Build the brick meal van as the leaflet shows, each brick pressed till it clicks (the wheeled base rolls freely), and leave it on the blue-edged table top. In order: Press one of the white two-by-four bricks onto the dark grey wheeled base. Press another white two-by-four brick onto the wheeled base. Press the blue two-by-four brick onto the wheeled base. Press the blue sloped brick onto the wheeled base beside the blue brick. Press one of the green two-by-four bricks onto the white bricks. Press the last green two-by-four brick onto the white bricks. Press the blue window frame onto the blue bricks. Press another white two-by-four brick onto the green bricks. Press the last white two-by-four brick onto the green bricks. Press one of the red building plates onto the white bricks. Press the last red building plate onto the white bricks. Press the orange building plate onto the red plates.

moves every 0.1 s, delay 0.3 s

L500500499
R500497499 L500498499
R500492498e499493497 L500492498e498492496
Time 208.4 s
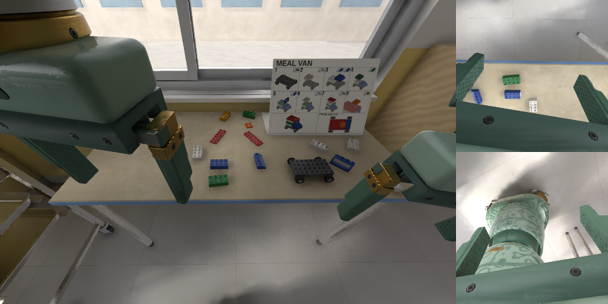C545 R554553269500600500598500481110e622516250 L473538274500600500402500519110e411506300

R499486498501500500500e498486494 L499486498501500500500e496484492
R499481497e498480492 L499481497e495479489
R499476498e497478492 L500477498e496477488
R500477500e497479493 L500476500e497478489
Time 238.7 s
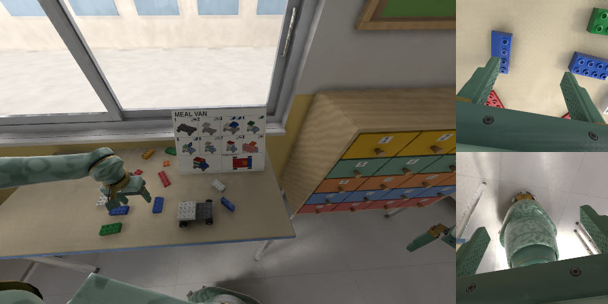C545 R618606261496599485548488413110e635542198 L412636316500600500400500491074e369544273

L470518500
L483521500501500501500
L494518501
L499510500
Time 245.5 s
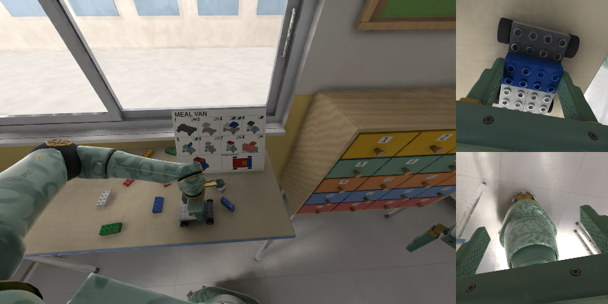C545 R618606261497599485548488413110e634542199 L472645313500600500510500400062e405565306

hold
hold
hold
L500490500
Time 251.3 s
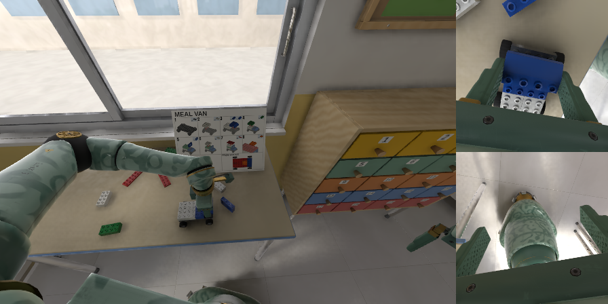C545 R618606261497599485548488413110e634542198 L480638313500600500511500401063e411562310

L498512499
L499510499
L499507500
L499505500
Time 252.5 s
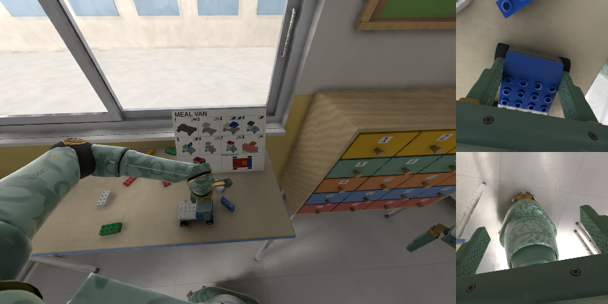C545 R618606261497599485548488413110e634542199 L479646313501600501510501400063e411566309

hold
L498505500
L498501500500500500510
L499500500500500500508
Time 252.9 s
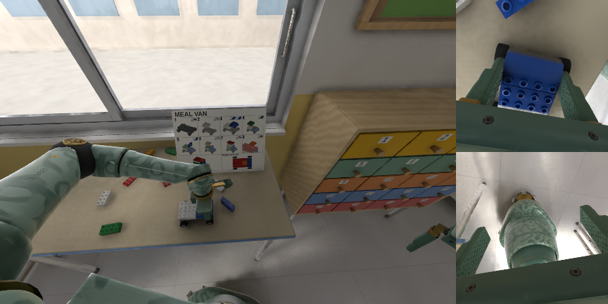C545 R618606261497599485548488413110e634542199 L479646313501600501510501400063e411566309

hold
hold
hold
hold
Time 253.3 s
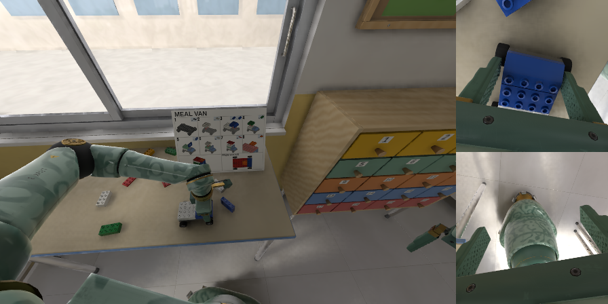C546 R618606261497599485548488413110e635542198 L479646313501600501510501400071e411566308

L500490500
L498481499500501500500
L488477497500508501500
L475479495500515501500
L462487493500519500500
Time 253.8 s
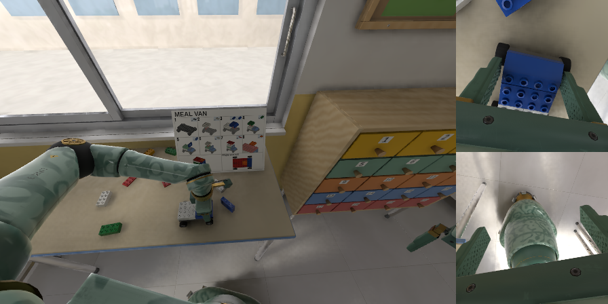C545 R618606261497599485548488413110e635542198 L479644313501600501510501400071e411565308

L453496492500521500503
L450499491500521501500
L449500491500522501500
L449500491500522501500
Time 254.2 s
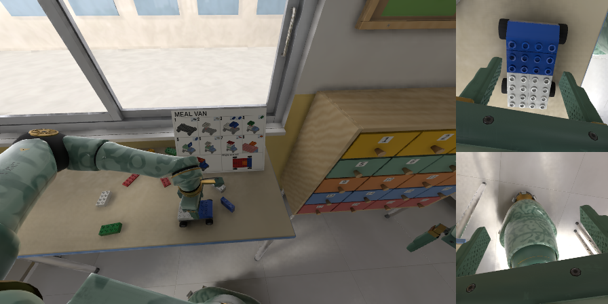C545 R618606261496599485548488413110e634542198 L469636311501600501490501400071e400557306

L449500491500522501500
L449500491499521501500
L449500491499522501500
L450500491500522501503
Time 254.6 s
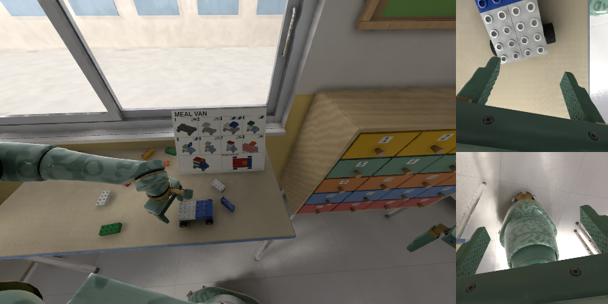C545 R618606261496599485548488413110e635542198 L447636307501600501459502409074e382551292

L449500491500521501500
L449499491500521501500
L450499491500522501500
L449500492500522501500
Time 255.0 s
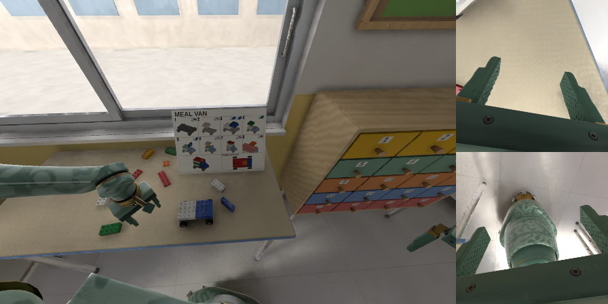C545 R618606261496599485548488413110e635542198 L425636303501600501431501427077e369546273

L451502492500522501500e493496464
L460511493500520501500e496497477
L470519495500517501500e499500493
L483520497500513501500
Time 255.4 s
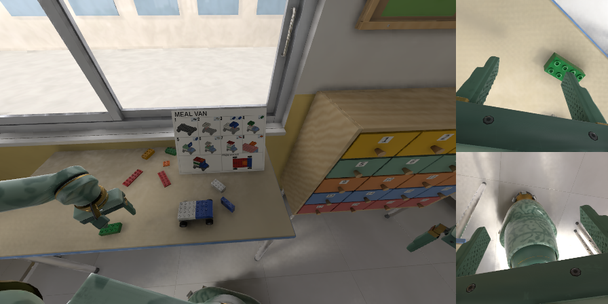C545 R618606261496599485548488413110e635542198 L403636299501600500412501453077e363542253

L494517499500509501500
L499510499
hold
hold
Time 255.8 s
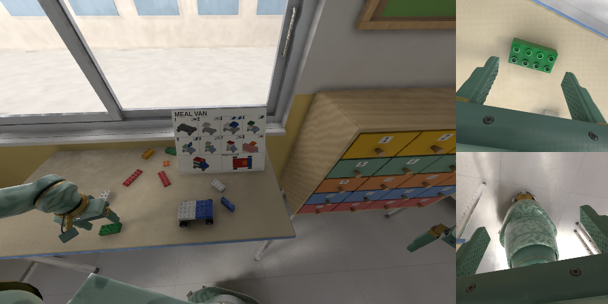C545 R618606261497599485548488413110e635542198 L390642297500600500403500478077e362542248

hold
hold
L502508500
L503516499
L502518499
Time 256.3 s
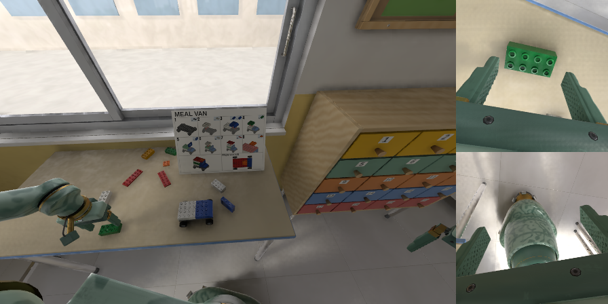C545 R618606261497599485548488413110e635542198 L390645297500600500402500481077e362542250

L501515499
L500508499
L500502500
L500500500
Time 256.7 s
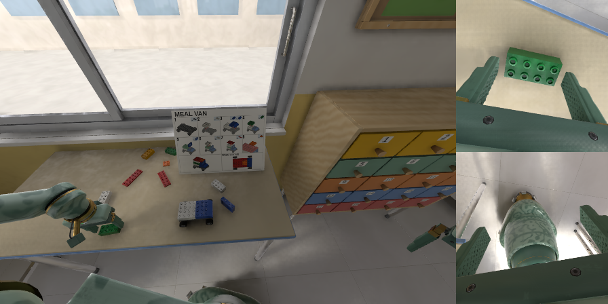C545 R618606260497599485548488413110e635542198 L390650296500600500402500481077e363543254

L500500500500500500478
hold
hold
hold
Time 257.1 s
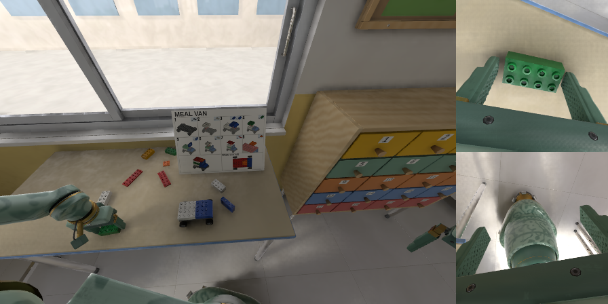C545 R618606261497599485548488413110e635542198 L390652297500600500402500481077e363544256

hold
L500500499500500500492
hold
L500499500
hold
L500498500500500500490
L500491500
L501481500500499500500
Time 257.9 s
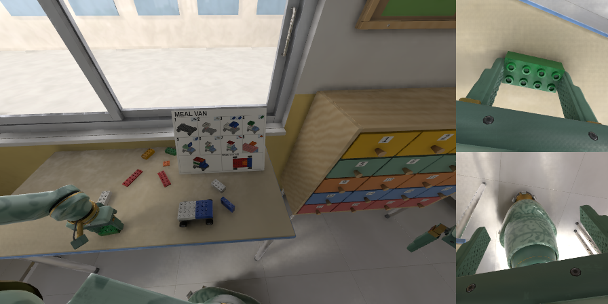C545 R618606261497599485548488413110e635542198 L390652296500600500402500481063e363544256

L505470500500491500500
L512465502500481499500
L526471506500475499500
L540481508500473500500
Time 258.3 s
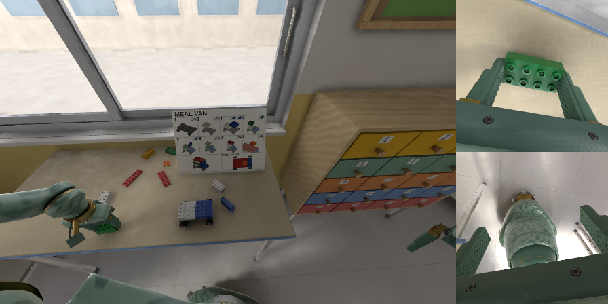C545 R618606261497599485548488413110e635542198 L391647296500600500402500479062e363543253

L548490510500472500500
L550495511500472499500
L551497511500472499500
L551497510500472499500
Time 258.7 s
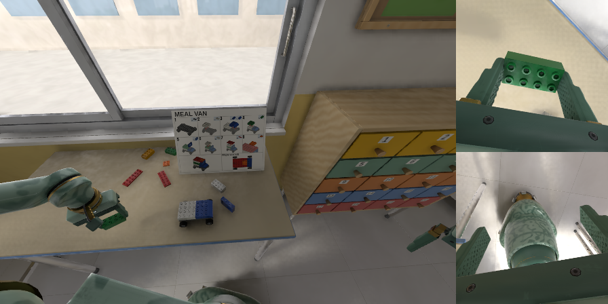C545 R618606261497599485548488413110e635542198 L404636299499600501417500444062e363542252

L551497510500472499500
L551497510500472499500
L550497510499472499500
L548497510500473499500
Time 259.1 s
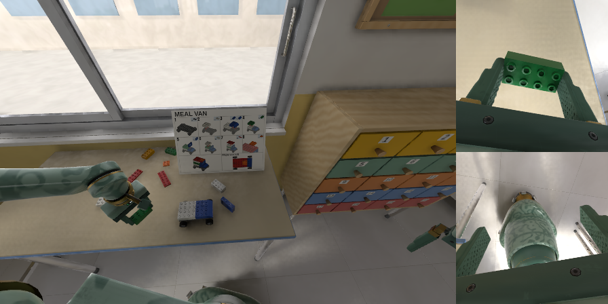C545 R618606261497599485548488413110e635542198 L426634304500600500447500415062e368546271

L545498509500475499500
L538500507500478499500
L524506505500483500500e520508517
L511511502500489500500
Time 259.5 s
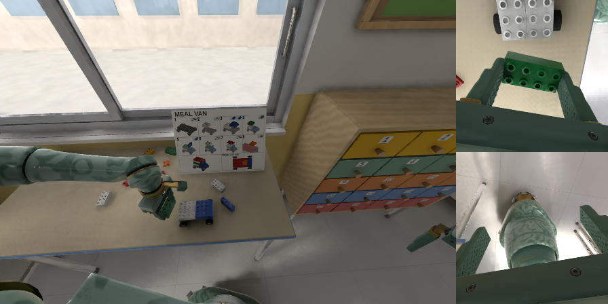C545 R618606260497599485548488413110e635542198 L447633309500600500486500401062e381551290

L503508500501494499500
L501503500
L500500500500500500500
hold
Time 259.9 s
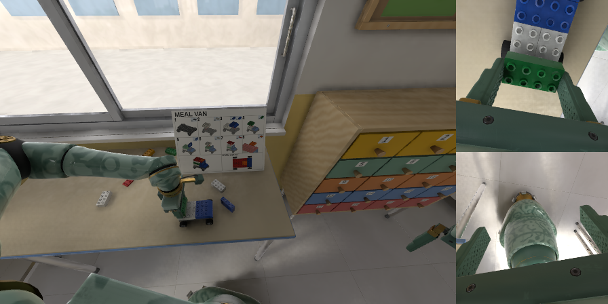C545 R618606261497599485548488413110e635542198 L456637311500600500509500400062e390556299

hold
hold
L498502499
L497505498
L497505499
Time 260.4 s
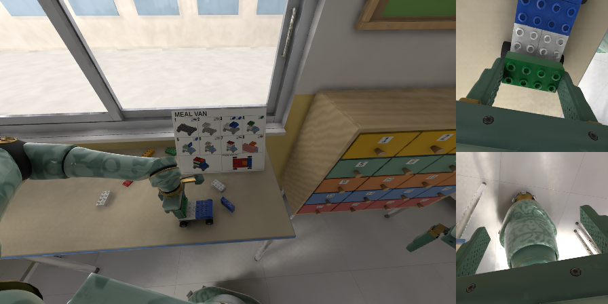C545 R618606261497599485548488413110e635542198 L456637311500600500509500400062e390557299

L499504500
L500504500
L500506499
L499510499
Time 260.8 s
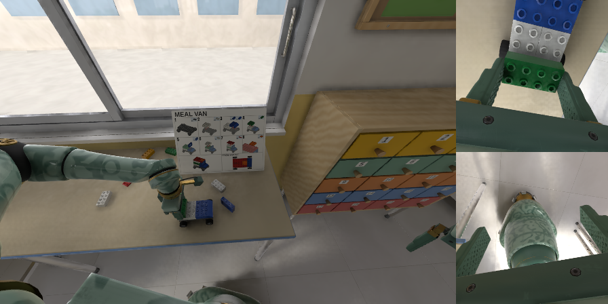C545 R618606261497599485548488413110e635542198 L456639311500600500509500400062e390557298

L499515499
L498516499
hold
hold
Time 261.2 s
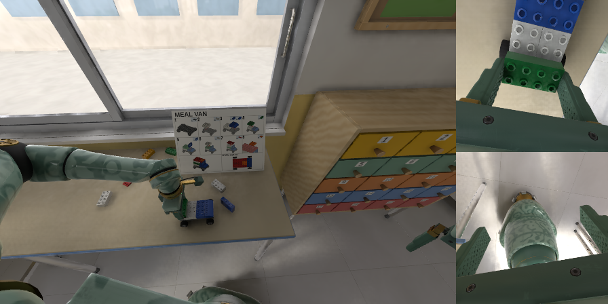C545 R618607261496599485548488413110e634542199 L456639311500600500509500400062e390558299

hold
hold
L498508499
L499501499
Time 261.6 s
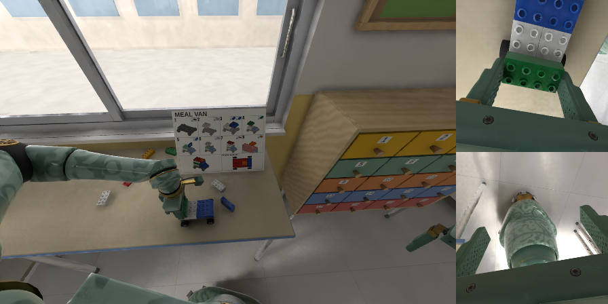C545 R618607261496599485548488413110e634542199 L456639312501600500509500400062e390558299

L501497499
L502495499500500499500
L501495499
hold
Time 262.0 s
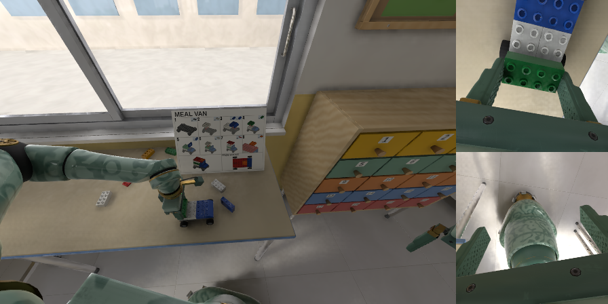C546 R618606261497599484548488413110e635542198 L456639311500600500509500400062e390557298

hold
hold
hold
L499501500500500501500
L499503500
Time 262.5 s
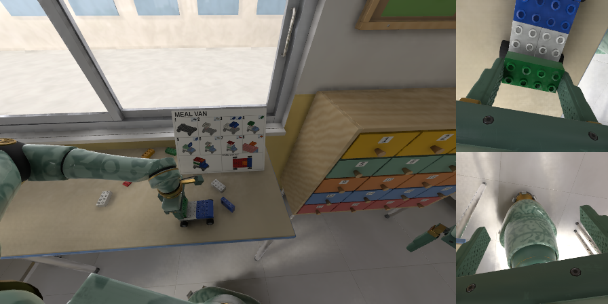C545 R618606261497599485548488413110e635542198 L456638311501600500509500400062e390557298

L499504500500500501500
L500504500
L500504499
L500505499
L499509499
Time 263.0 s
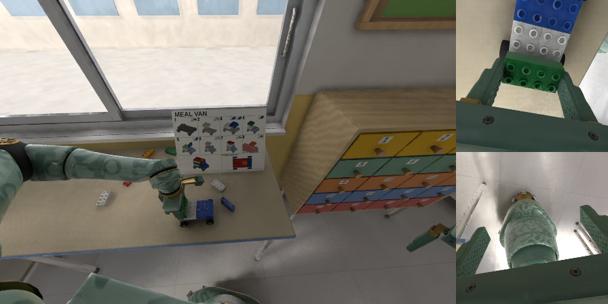C545 R618606261497599485548488413110e635542198 L456639311500600500509500400062e390557298

L499514499
L498514499
hold
hold
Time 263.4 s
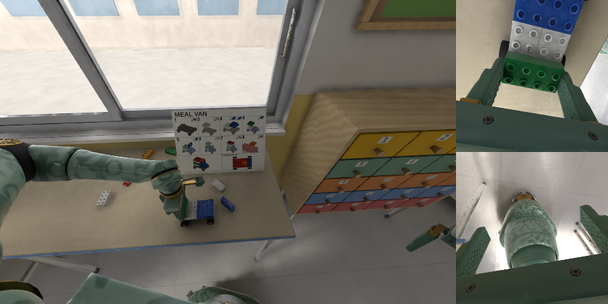C545 R618606261497599485548488413110e634542198 L457640311500600501509501400062e391558299

hold
L497506499
L497501499500500500510
L499500499500500500509
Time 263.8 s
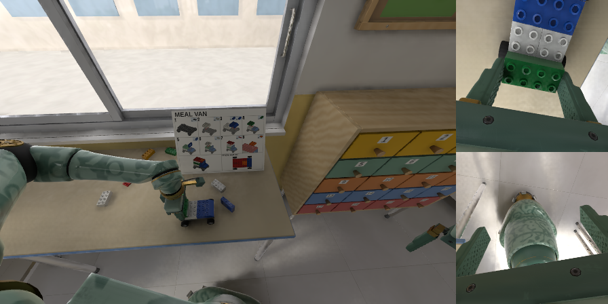C545 R618607261496599485548488413110e634542199 L457640311500600501509501400062e391559299

hold
hold
hold
hold
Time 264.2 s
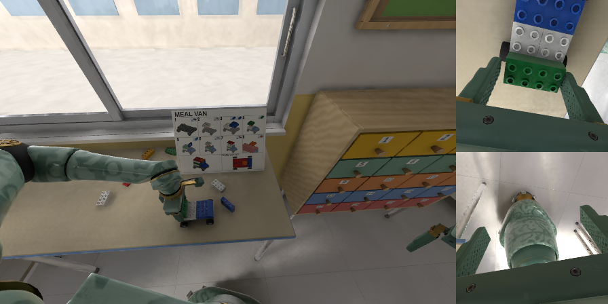C546 R618606261497599484548488413110e635542198 L456640311500600500509500400071e391558298

L499493500
L499486500
L500481499
L500479500
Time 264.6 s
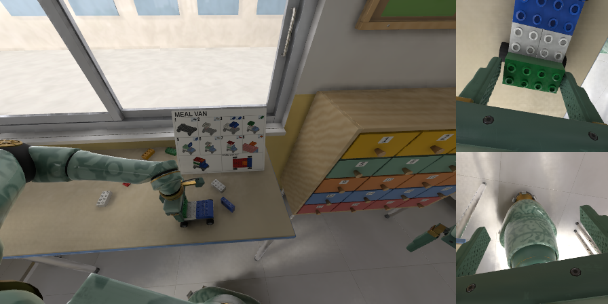C545 R618606261497599485548488413110e635542198 L456640311500600500509500400071e391558298

L500482500
L500487500
hold
L500498500
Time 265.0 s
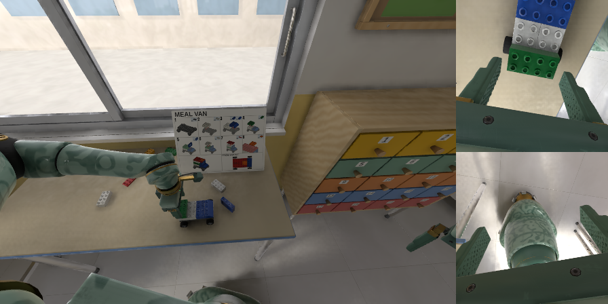C545 R618606261497599485548488413110e635542198 L456632311500600501509501400071e389555298

hold
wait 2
B500506495
B501517487
B502529478
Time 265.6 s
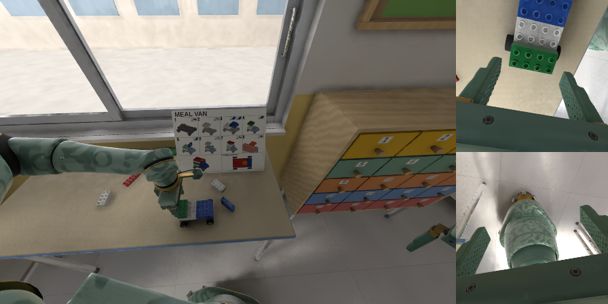C545 R618606261497599485548488413110e635542198 L456629311500600500509500400071e388553298

B502540470
B503548464
B504553459
B504554458
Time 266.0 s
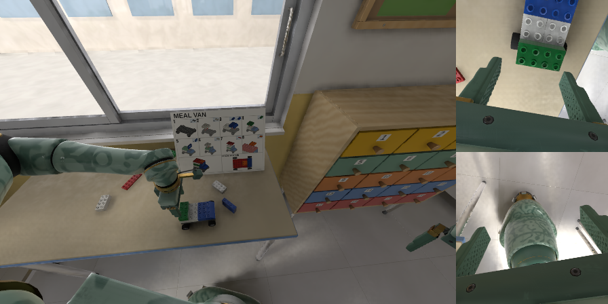C545 R618607261496599485548488413110e634542198 L456629311499600500509501400071e388553298

B504553460
B503550462
B502543467
B502533475
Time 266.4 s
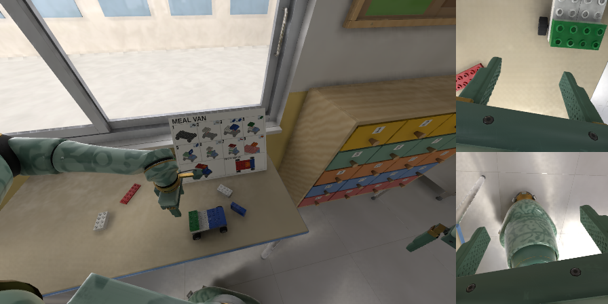C545 R618606261497599485548488413110e635542198 L456629311500600500509500400071e389553298

B501521484
hold
hold
hold
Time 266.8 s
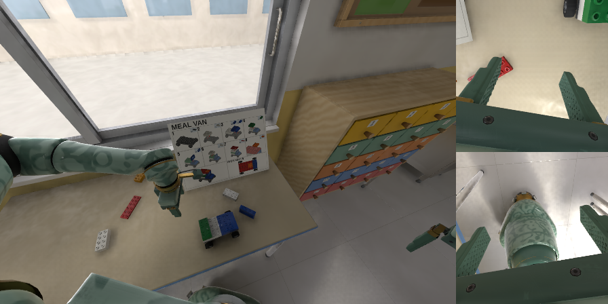C545 R618606261497599485548488413110e635542198 L457630311500600500509500400071e389553298

hold
hold
L495497504501496499500
L490495510502492498500
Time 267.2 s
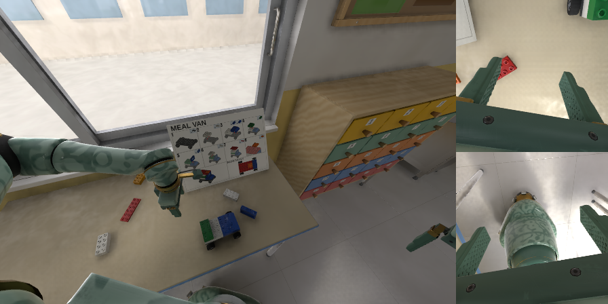C545 R618606261496599485548488413110e634542198 L456629311500600500509500400071e388553298

L481497519502487497500
L473501528503482496503
L468503533504478496500
L466502535505475495500
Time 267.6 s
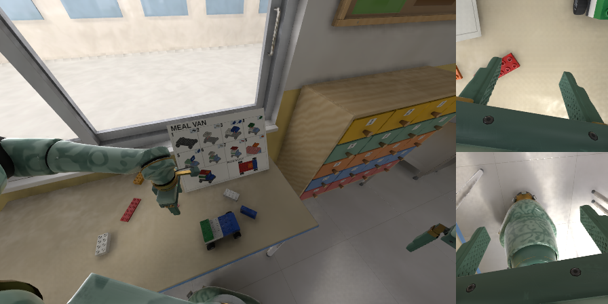C545 R618606261496599485548488413110e634542198 L454628313501600502515502401071e386552296

L465502536506475495500
L464502536505476495503
L464502537505476495500
L465503538505475495500
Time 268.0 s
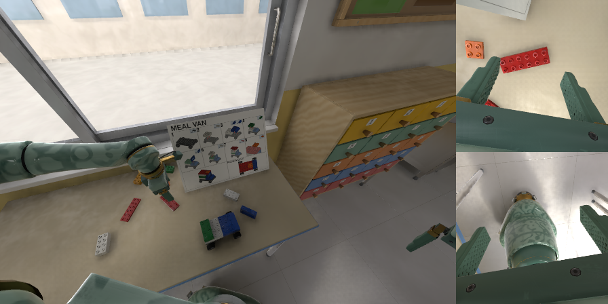C545 R618606261497599485548488413110e635542198 L441629326506599508546505411074e379551288

L467504540505475495500
L473504541506476495503
L489507542506475496500
L505511541505475496500e520511523
